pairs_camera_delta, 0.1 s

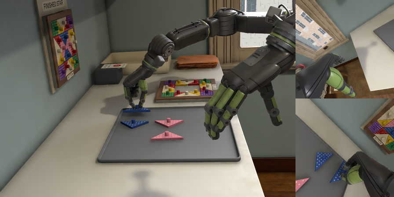R -39 21 1210, 8 94 33, -100 9 -2, 1, tips 15 34 125, 16 57 126, 6 43 69, -9 40 61, -21 40 55. L 168 43 599, 8 94 33, 99 -11 8, 96, tips 15 12 123, 21 -106 124, 4 -106 125, -13 -107 122, -28 -104 102. Base. Camera 1223, -8 -94 -33

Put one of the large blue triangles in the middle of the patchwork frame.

R: position x=+10 y=-28 z=+7 rotation rx=+0.5 ry=+5.7 rz=+1.9 grip=-1 thumb thumb_x=+1 thumb_y=+7 thumb_z=-2 index index_x=+1 index_y=-8 index_z=-2 middle middle_x=+0 middle_y=+0 middle_z=-2 ring ring_x=+0 ring_y=+0 ring_z=-2 little little_x=+0 little_y=+1 little_z=-1 | L: position x=+0 y=+0 z=+0 rotation rx=+0.0 ry=+0.0 rz=+0.1
